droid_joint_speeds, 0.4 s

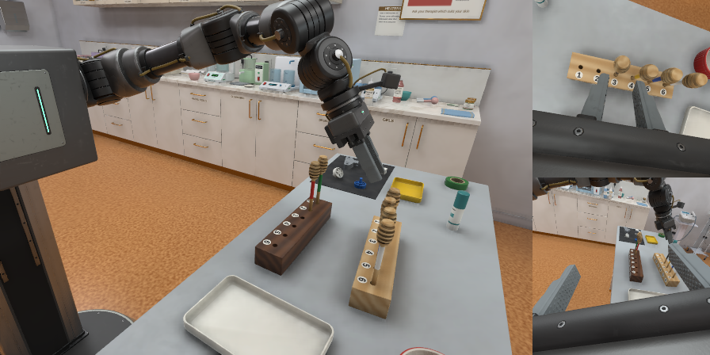R joints 71 47 -31 101 -59 39 -126, 523 -172 1199, 1 99 -12, 92 4 40, 110. L joints 111 21 -110 52 -66 2 -51, 788 301 1050, 55 5 -83, 9 -100 0, 31. Torso joints 653. Camera 876 -244 1265, -46 79 -42, 86 51 3

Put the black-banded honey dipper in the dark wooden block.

[0.00, 0.00, 0.00, 0.00, 0.00, -0.01, 0.00, 0.00, -0.14, 0.04, 0.00, 0.04, 0.15, -0.10, 0.01, 0.72, 0.000]
